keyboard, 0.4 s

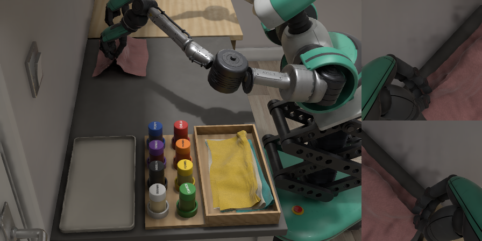R -217 794 1519, -5 100 -1, -97 -5 -25, 0, tips 16 44 122, 24 56 124, 6 55 124, -10 43 56, -22 42 51. L -207 792 1323, -5 100 1, 98 5 -19, 0, tips 16 -44 122, 24 -56 125, 6 -55 124, -10 -43 56, -22 -42 51. Base. Camera 863, 1 63 78, 100 -1 0

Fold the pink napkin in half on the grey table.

R> d1 r26 s1 L> d2 r27
